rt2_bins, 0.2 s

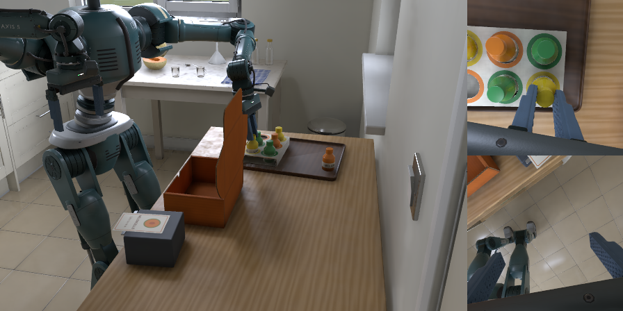R 336 -357 1139, 0 0 -100, 0 -100 0, 110. L 478 183 939, 23 1 -97, 8 -100 1, 21. Base. Camera 1224 -1067 1536, -50 76 -42, 84 54 -1

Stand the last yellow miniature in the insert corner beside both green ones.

0 128 128 128 128 128 128 0 128 127 121 128 128 128 162 128 128 128
